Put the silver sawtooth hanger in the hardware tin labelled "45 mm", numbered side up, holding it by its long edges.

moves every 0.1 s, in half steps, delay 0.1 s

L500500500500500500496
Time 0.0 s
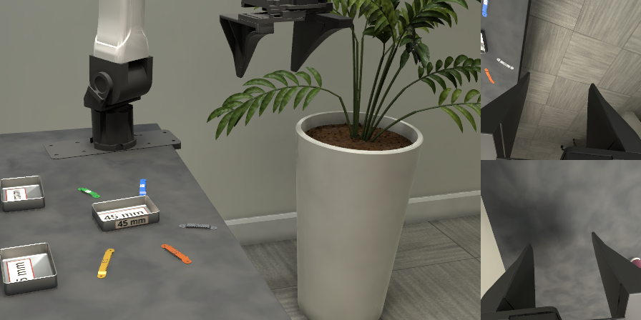C521 R357565352499600502591500542075 L509554456497600501590502543075

L497504493500494500500
L490510484502486500488
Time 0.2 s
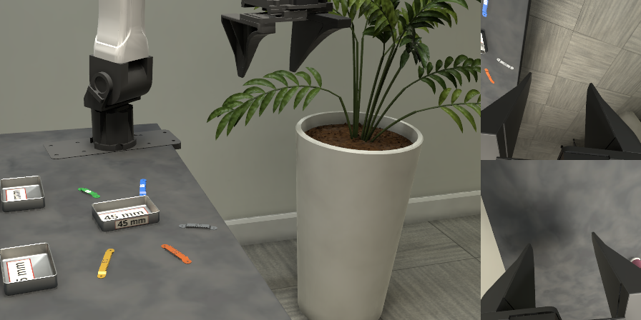C521 R357565352499600502591500542075 L509554456497600501590502543071

L477524466502472498500
L462540442504456499489
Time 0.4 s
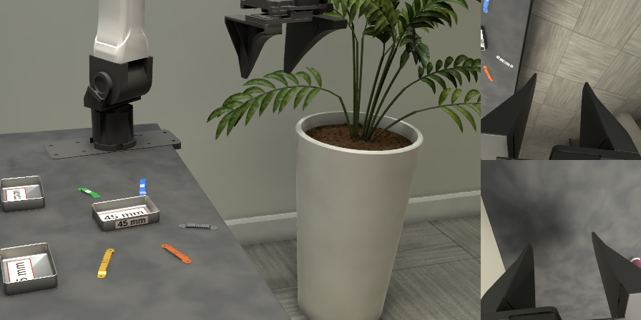C521 R357565352499600502591500542075 L508554455498600501588501548059

L450554426506444499500
L445562417506438499488
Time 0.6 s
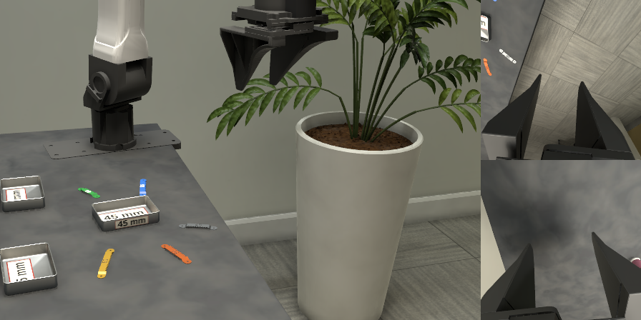C521 R357565352499600502591500542075 L505558450498600502581500559048

L443568417506436499500
L445572419506436499491
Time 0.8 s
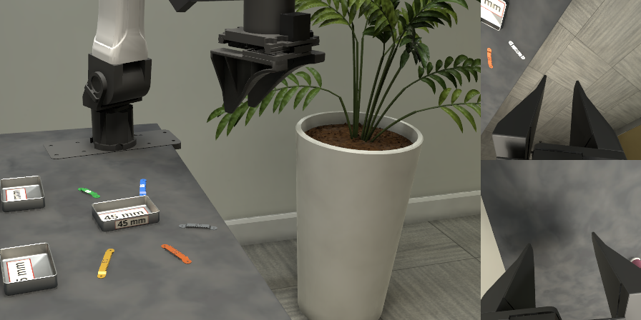C521 R357565352499600502591500542075 L500563443497600503569499573036

L448578426508436499500
L451584432508436499500
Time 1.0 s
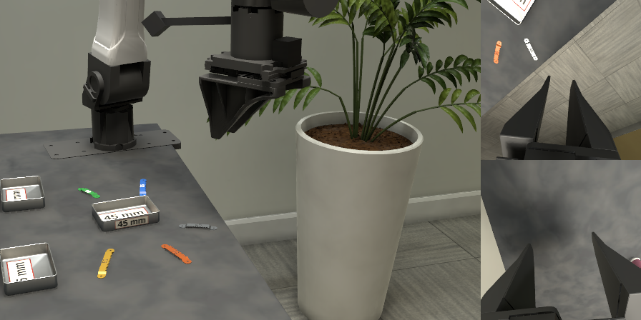C521 R357565352499600502591500542075 L496569435497600504553498585027

L461584446506438499500
L471578460506442499500
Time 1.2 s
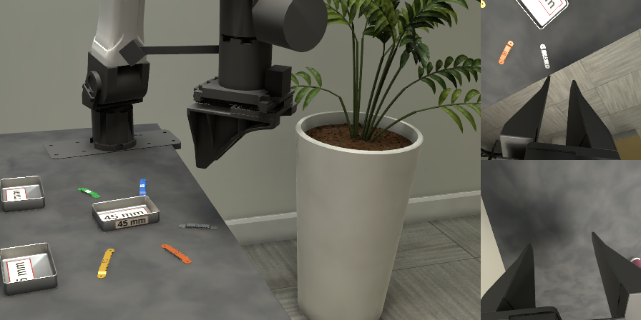C521 R357565352499600502591500542075 L492576430496600506536496593027

L483564475506452499500
L492546487504466499500
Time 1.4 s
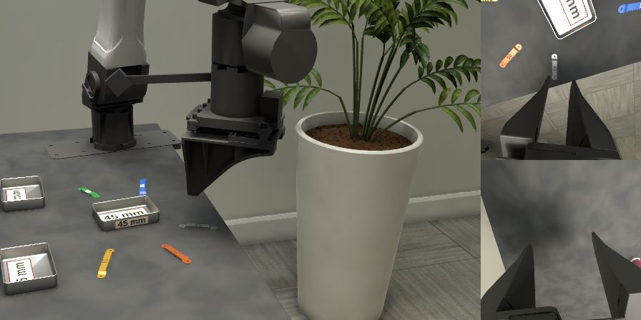C521 R357565352499600502591500542075 L490581427495600506524495597027

L497530493502480498500
L496516497
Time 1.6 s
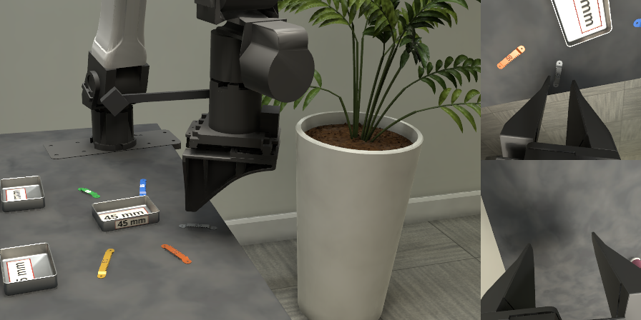C521 R357565352499600502591500542075 L489586426495600507510493599027

L498508500502496500500
L498506502
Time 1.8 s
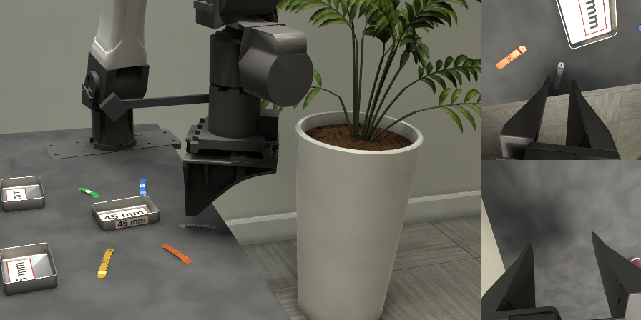C521 R357565352499600502591500542075 L489587425495600507508493599027

hold
L502510500
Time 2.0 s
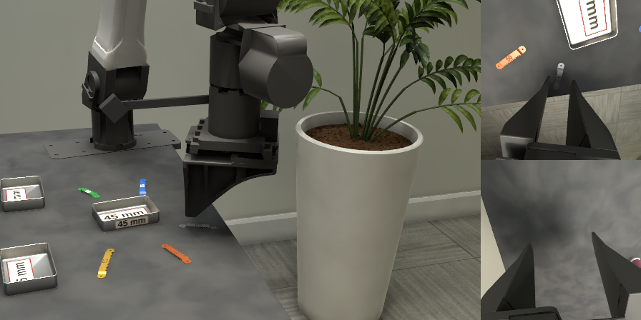C521 R357565352499600502591500542075 L489587425495600507508493599027

L508518501
L510528499502502500500
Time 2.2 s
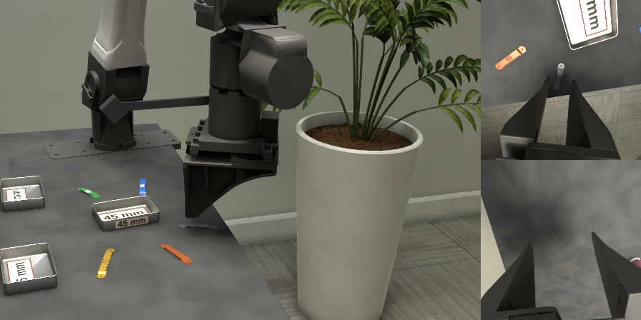C521 R357565352499600502591500542075 L489587425495600507507493599027

L510534501
L508532501502502500500
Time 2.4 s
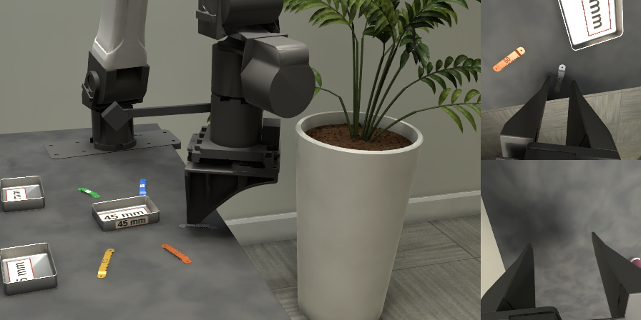C521 R357565352499600502591500542075 L490590425495600508508493599027

L506526503
L504518503502500500497
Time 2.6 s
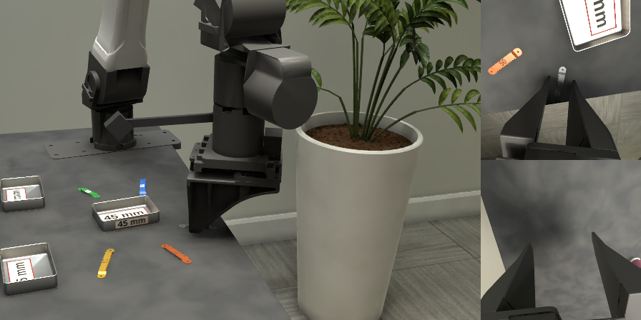C521 R357565352499600502591500542075 L490592425495600508509492599027

hold
L503518505502500498497
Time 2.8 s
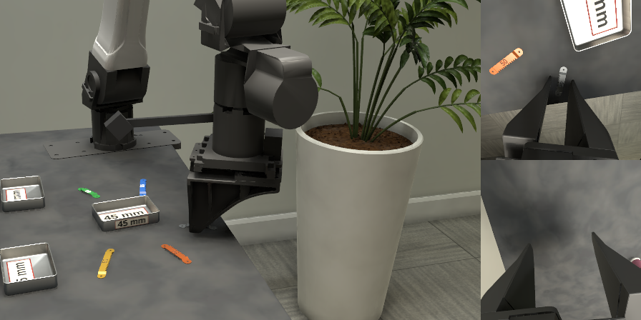C521 R357565352499600502591500542075 L491592425495600507509493599024

hold
L505518505504500499497
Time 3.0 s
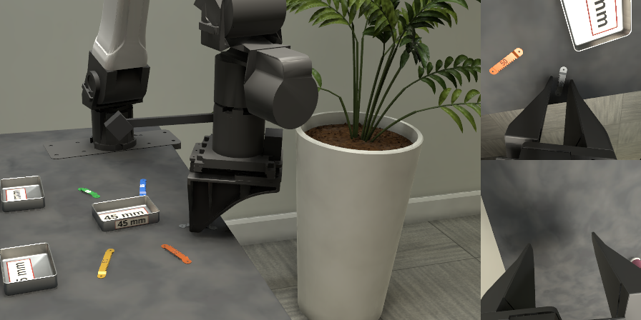C521 R357565352499600502591500542075 L490592425495600507509493599021

hold
L505518505502500500497
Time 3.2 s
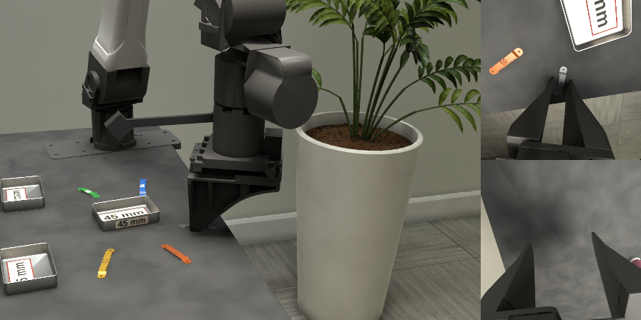C521 R357565352499600502591500542075 L490592425495600508509493599019

hold
L503518505504500499497
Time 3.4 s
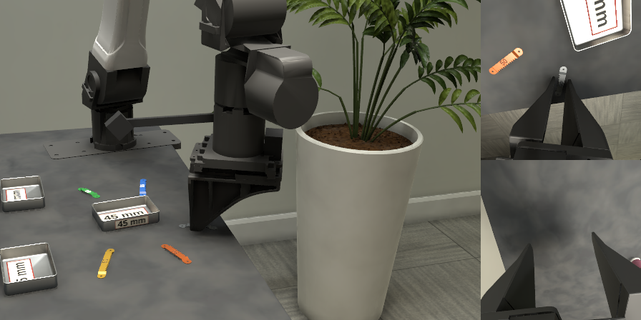C521 R357565352499600502591500542075 L491592425495600507509493599016

hold
L505518505502500498497
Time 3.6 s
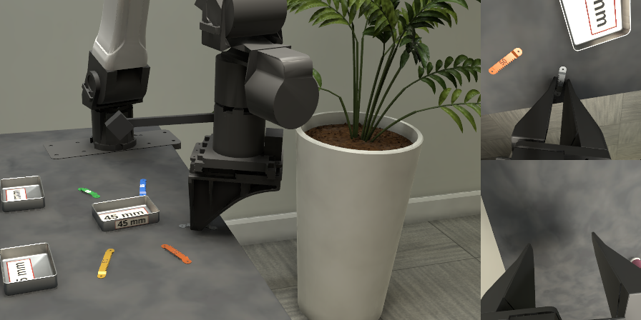C521 R357565352499600502591500542075 L490592425495600508509493599013

hold
L504518503502500498497
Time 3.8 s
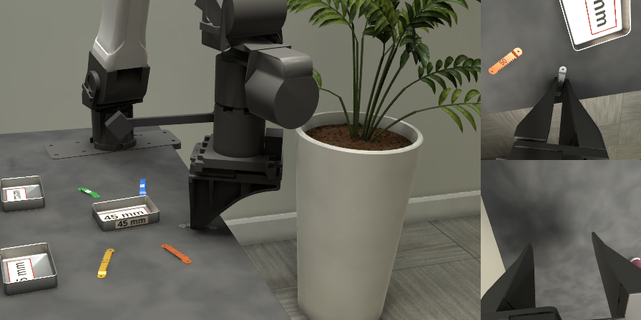C521 R357565352499600502591500542075 L491592425495600507509493599011

hold
L503518505504500499497
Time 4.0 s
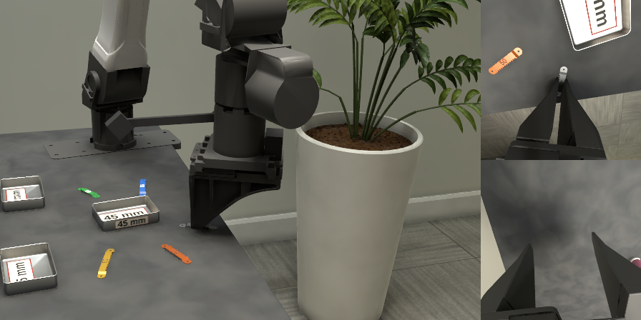C521 R357565352499600502591500542075 L491592425495600507509493599007

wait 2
L503504505
L497486504502498498500
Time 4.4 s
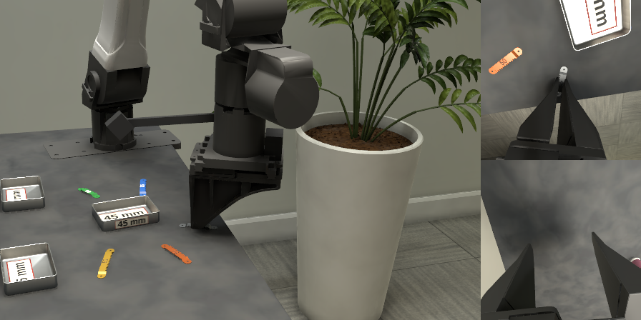C521 R357565352499600502591500542075 L491592425495600507509493599007

L480454509504490499500
L462424511503480494500
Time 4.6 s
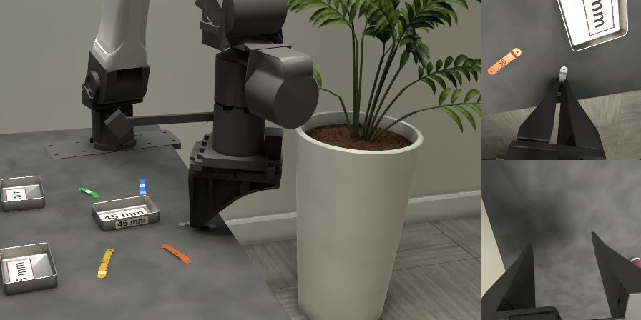C521 R357565352499600502591500542075 L490591425494599508509492599007

L434426511501462490500
L413448512499448490500
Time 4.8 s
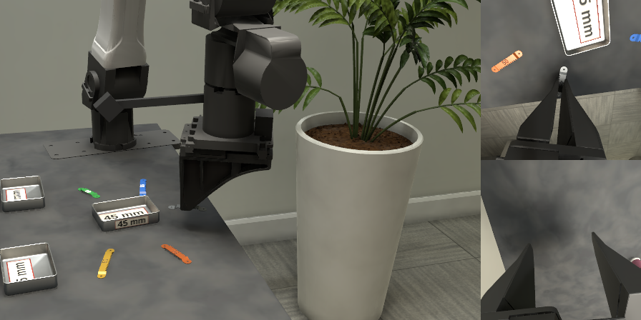C521 R357565352499600502591500542075 L486584427494599510502490600007

L411490518501440490500
L426520522505440493500
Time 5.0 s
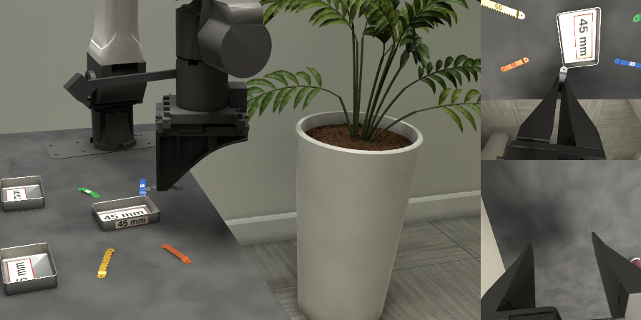C521 R357565352499600502591500542075 L478580427496600507485493599007

L451532519505452497500
L474528510503466496500
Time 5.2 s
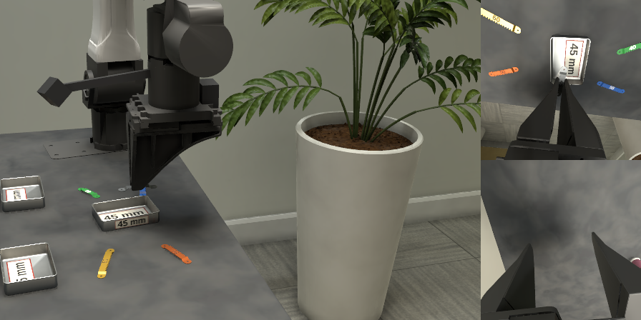C521 R357565352499600502591500542075 L472583429497600508468491594007

L491516505
hold
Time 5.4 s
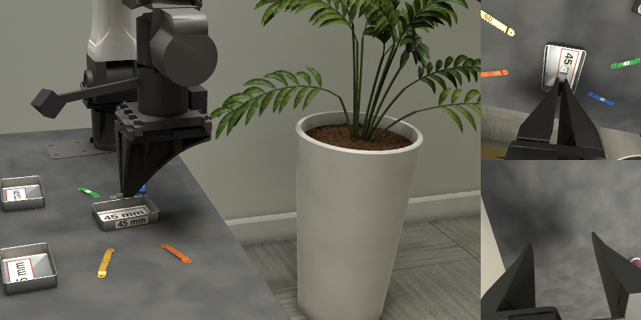C521 R357565352499600502591500542075 L470585429497600508461491591007

hold
hold
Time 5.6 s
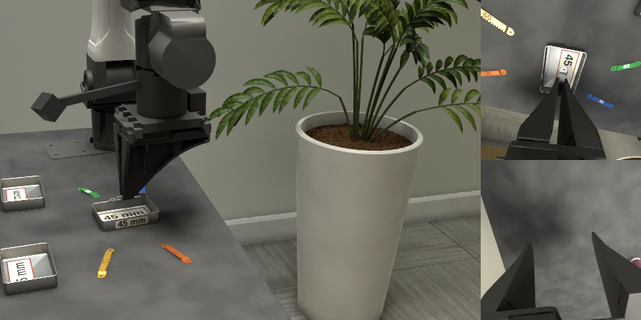C521 R357565352499600502591500542075 L470586429497600509458491590007

L498512502500498500500
L495522503
L495532503
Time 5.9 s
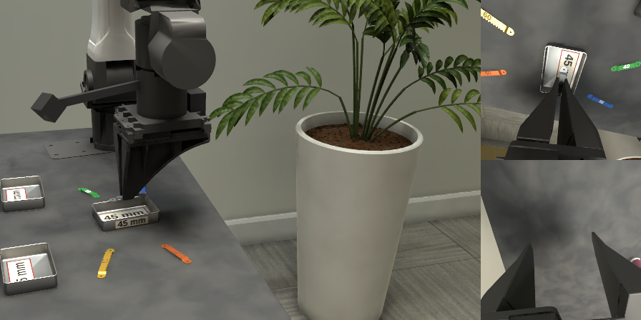C521 R357565352499600502591500542075 L470586429497600509458491590007

L498536502502498500500
L498532500
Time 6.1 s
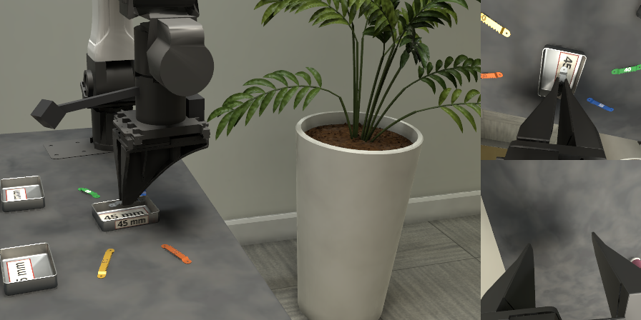C521 R357565352499600502591500542075 L470588430497600508458491590007

L498524500
hold
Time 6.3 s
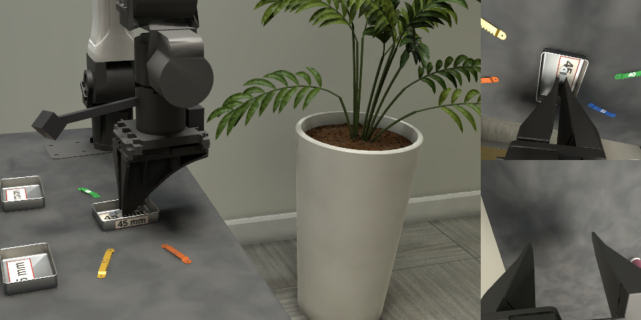C521 R357565352499600502591500542075 L470591430497600509457490590007

hold
L498506500500500502510
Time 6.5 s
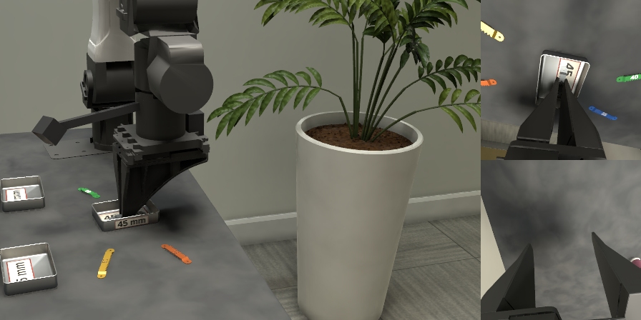C521 R357565352499600502591500542075 L470592430497600509457490590007

hold
hold
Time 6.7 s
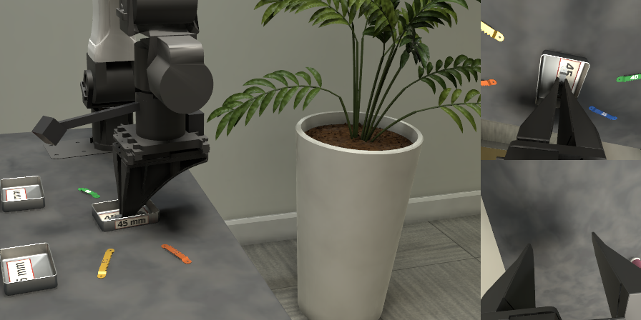C521 R357565352499600502591500542075 L470592430496600509457490590011

hold
L498504502
L498492502
L498476502
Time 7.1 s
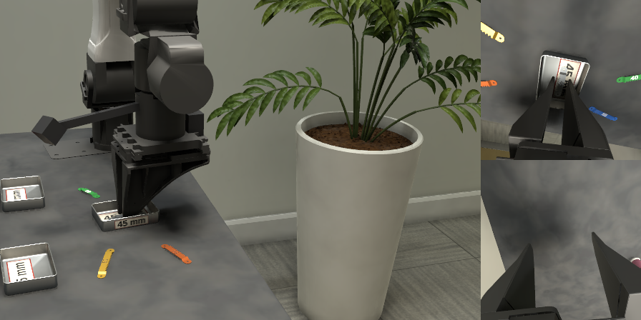C521 R357565352499600502591500542075 L470592430496600509457490590017

L500450500
L501426496498500500518
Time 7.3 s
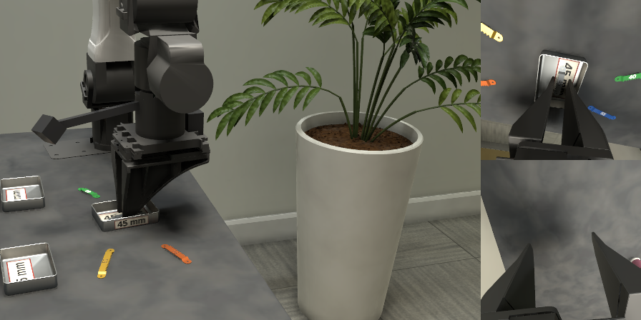C521 R357565352499600502591500542075 L469591430496599510457489590017

L499410496
L500406498500500500540
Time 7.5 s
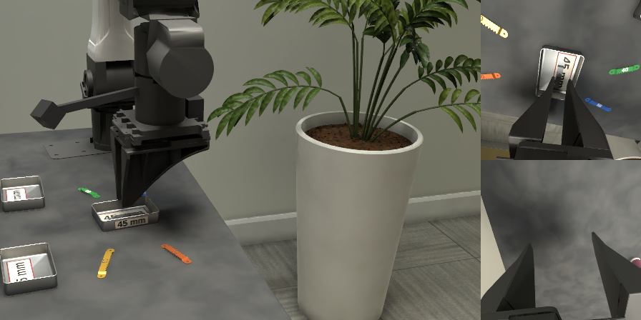C521 R357565352499600502591500542075 L469586430496599510457490590017

L498412500500500500525
L498426502500500500519
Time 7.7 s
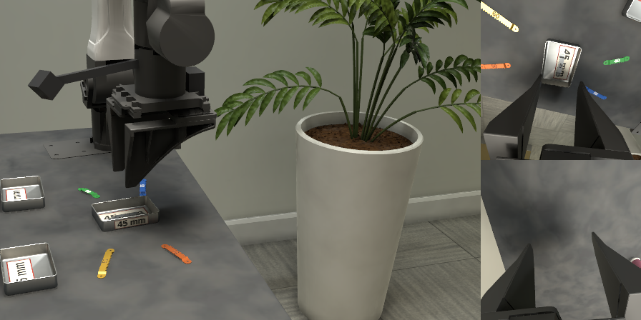C521 R357565352499600502591500542075 L470578430496600509457490590056

L500442502
L500460502
